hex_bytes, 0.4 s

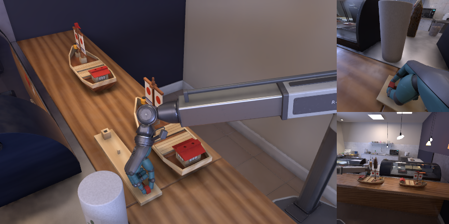R -63 751 609, 40 85 -34, -79 12 -60, 0, tips 15 38 121, 15 64 122, 7 35 84, -8 30 75, -17 31 67. Base. Camera 787, 0 60 80, 100 0 0

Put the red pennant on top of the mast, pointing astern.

8C67C269D7E27F684EFFF8008008008008008008007EB7C48037F07C580C7F27B4800800800
